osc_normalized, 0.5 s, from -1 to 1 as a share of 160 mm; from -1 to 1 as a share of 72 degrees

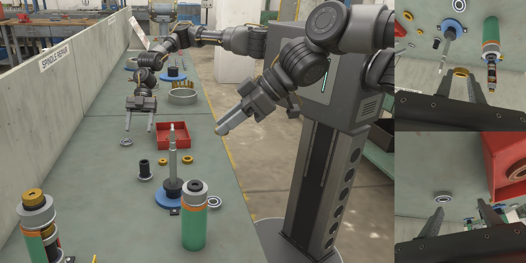R 541 -374 875, 42 56 -71, -80 60 0, 70. L 535 112 1079, 55 -45 -70, 63 78 0, 30. Base. Camera 909 569 1353, -50 -75 -44, -84 55 2

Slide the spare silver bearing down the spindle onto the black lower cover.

[0.186, -0.091, -0.058, 0.002, 0.001, -0.028, -0.28, 0.000, 0.000, 0.000, 0.000, 0.000, 0.000, 1.00, 0.000, 0.000, 0.000]
